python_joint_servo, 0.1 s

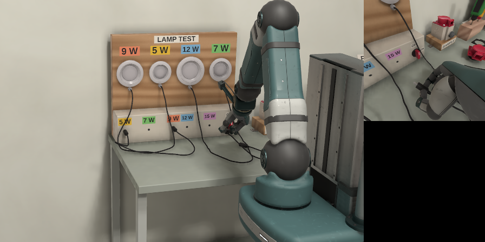R joints 100 18 121 5 66, 1 -536 835, 49 -37 -79, -83 -48 -29, 0, tips 18 37 105, 18 59 107, 7 45 63. Torso joints 472. Base. Camera 704 1172 1444, -30 -91 -29, -95 30 2
arm.servo_j([1.750, 0.310, 2.112, 0.090, 1.149])
arm.gripper.move(0.000)
arm.move_thumb(0.018, 0.037, 0.105)
arm.move_index(0.018, 0.059, 0.107)
arm.move_middle(0.007, 0.045, 0.063)
torso.move(0.472)
base.move(0.000, 0.000, 0.000)

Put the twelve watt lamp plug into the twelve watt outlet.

arm.servo_j([1.710, 0.371, 1.952, 0.285, 1.296])
arm.move_thumb(0.021, 0.056, 0.093)
arm.move_index(0.023, 0.040, 0.094)
